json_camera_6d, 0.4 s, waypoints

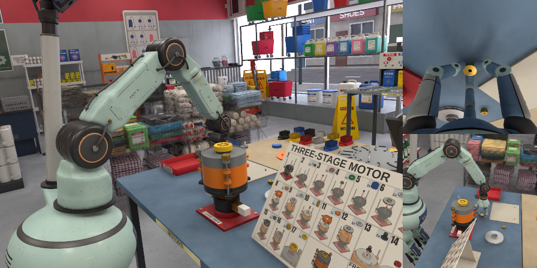R 84 201 1291, 8 97 23, 69 -22 69, 19, tips 0 -18 146, 16 9 146, -15 9 146. Base. Camera 1327, -8 -97 -24
{"arm": {"position": [0.084, 0.201, 1.291], "rotation": [-0.719, -0.110, 0.687, 0.691, -0.220, 0.688], "gripper": 0.019, "thumb": [0.000, -0.018, 0.146], "index": [0.016, 0.009, 0.146], "middle": [-0.015, 0.009, 0.146]}, "base": [0.000, 0.000, 0.000]}

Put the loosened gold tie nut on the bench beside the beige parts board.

{"arm": {"position": [0.085, 0.204, 1.291], "rotation": [-0.719, -0.110, 0.687, 0.691, -0.220, 0.688], "gripper": 0.024, "thumb": [0.000, -0.021, 0.146], "index": [0.018, 0.010, 0.146], "middle": [-0.017, 0.010, 0.146]}, "base": [0.000, 0.000, 0.000]}
